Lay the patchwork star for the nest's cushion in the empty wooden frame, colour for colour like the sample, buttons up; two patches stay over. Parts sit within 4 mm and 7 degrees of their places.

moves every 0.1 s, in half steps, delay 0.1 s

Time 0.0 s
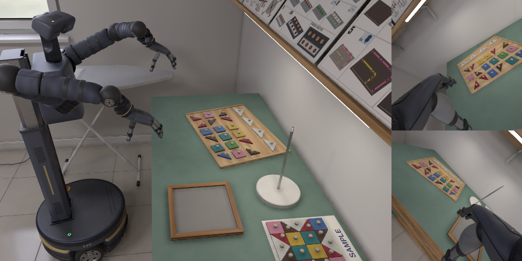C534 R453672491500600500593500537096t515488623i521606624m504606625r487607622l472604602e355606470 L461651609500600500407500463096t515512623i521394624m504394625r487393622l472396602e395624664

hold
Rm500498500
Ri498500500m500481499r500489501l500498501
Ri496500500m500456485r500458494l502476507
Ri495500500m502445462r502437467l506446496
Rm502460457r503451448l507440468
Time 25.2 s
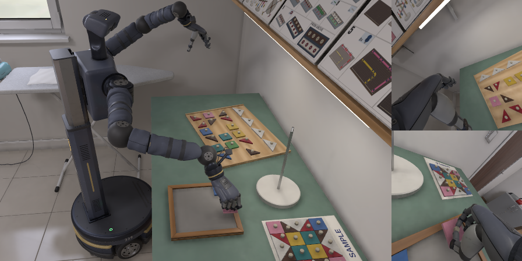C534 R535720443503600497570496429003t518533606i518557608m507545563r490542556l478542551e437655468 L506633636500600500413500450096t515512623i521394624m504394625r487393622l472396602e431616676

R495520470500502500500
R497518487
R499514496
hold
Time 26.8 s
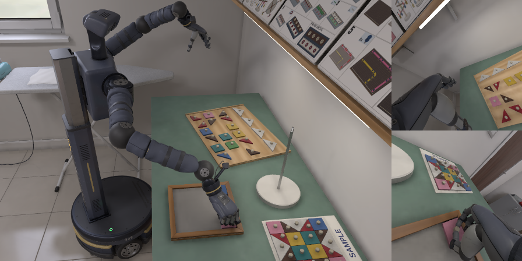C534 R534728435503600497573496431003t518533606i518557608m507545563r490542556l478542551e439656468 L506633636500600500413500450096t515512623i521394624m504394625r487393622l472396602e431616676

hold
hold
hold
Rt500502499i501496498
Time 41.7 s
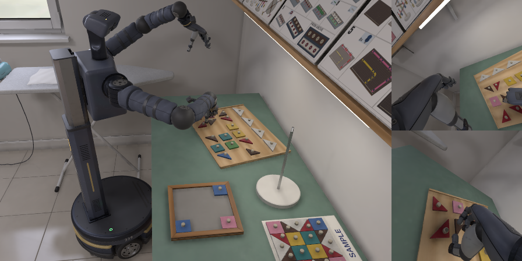C534 R520722605500600504514496599013t517527607i517567608m506543574r490540566l479540559e492658506 L506633636500600500413500450096t515512623i521394624m504394625r487393622l472396602e431616676

R512508590502488499500
R511516573502490499500
R508516549502494499500
R504510529502496499500
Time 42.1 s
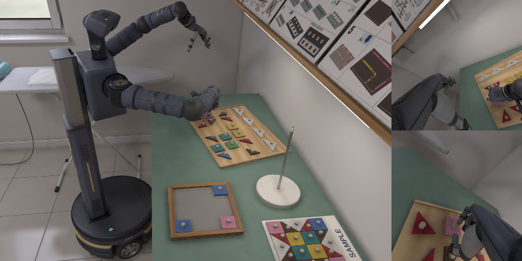C534 R523724624500600504505496600013t517527607i517567608m506543574r490540566l479540559e500661524 L506633636500600500413500450096t515512623i521394624m504394625r487393622l472396602e431616676

hold
R500498503
hold
hold
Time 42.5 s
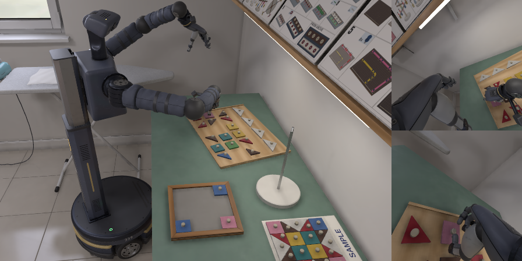C534 R523725628500600505503495600013t517527607i517567608m506543574r490540566l479540559e501662528 L506633636500600500413500450096t515512623i521394624m504394625r487393622l472396602e431616676

R500514500t500504500i500496500
R500526500t501505500i501495500
R500522500i501495500
R502512499t500502500i501495500
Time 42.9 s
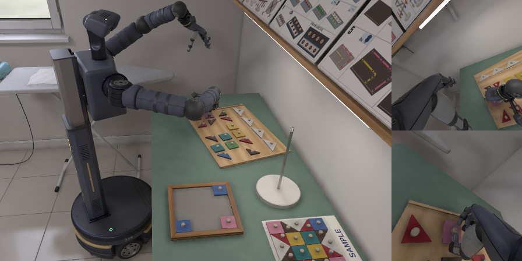C534 R523727628500600505503495600009t517530607i518564608m506543574r490540566l479540559e501663528 L506633636500600500413500450096t515512623i521394624m504394625r487393622l472396602e431616676

Rt500501500i501495500
R500500500t499502500i500495500
Rt500503500i500499500
Rt500500498i500498498
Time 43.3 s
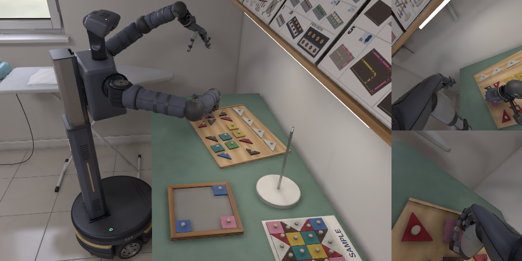C534 R523729628500600505503495600004t517532607i519559609m506543574r490540566l479540559e501664528 L506633636500600500413500450096t515512623i521394624m504394625r487393622l472396602e431616676

Rt501502497i501496497m500500498r500501498l500500498
R498498501t501504497i501493497m501500497r500500497
R498490501i501495498m501500497r500500497l501500497
R500478500t500505498i501494497m500500497r500500497e500484497
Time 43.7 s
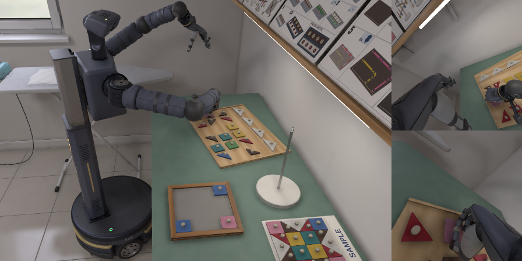C534 R523729628500600505503495600003t518533606i519558607m506543572r490540564l478540558e501664528 L506633636500600500413500450096t515512623i521394624m504394625r487393622l472396602e431616676

R500468494t500506498m500500497r500500497l501501498e500476494
R497466487m500500497r500500497l501501498e497478484
R491468465m500500497r500500497l500500498e490486464
R487472442m500500497l500500498
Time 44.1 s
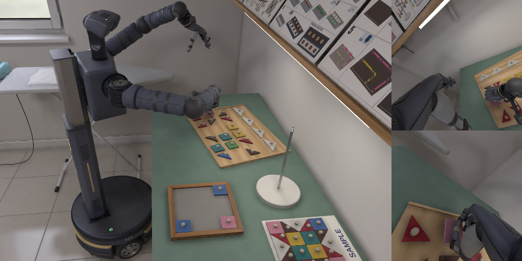C534 R523723627500600505503495600002t518533606i519558608m507543568r490540561l479540555e500660527 L506633636500600500413500450096t515512623i521394624m504394625r487393622l472396602e431617676

R480486416498502501500m500500497r500501497l500500498
R477496401498504501500
R476500393500504500500m500501498l500501498
R476500393500504500500
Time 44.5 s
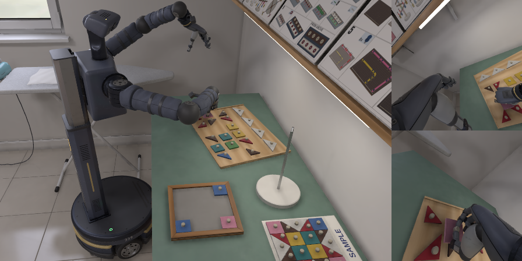C534 R520720610500600505505495600002t518534606i519558608m507543564r490541558l479540553e494659511 L506633636500600500413500450096t515512623i521394624m504394625r487393622l472396602e431616676

R475500395m500501499r499501499
R475500395498502501500
R476500393498504501500
R476500393498504501500r500502499
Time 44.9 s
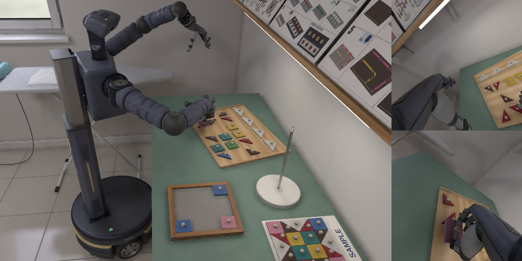C534 R515720587501600505507495600003t518534606i519558608m507544563r490542557l478541551e480659491 L506633636500600500413500450096t515512623i521394624m504394625r487393622l472396602e431616676

R476500393498504501500
R476500393
R476500393500504500500
R475500395e411498458 Le500498500
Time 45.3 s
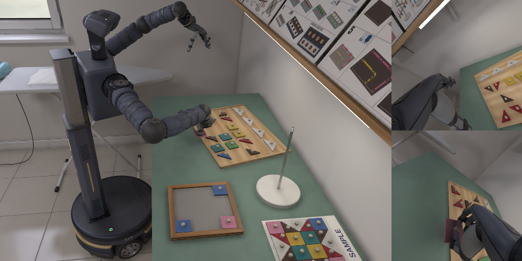C534 R510720564501600504510495599003t518534606i519558608m507544563r490543556l478541551e462657477 L506633636500600500413500450096t515512623i521394624m504394625r487393622l472396602e431616676

R477500395500504503500
R477500395
R476502393498504501500
R476500393
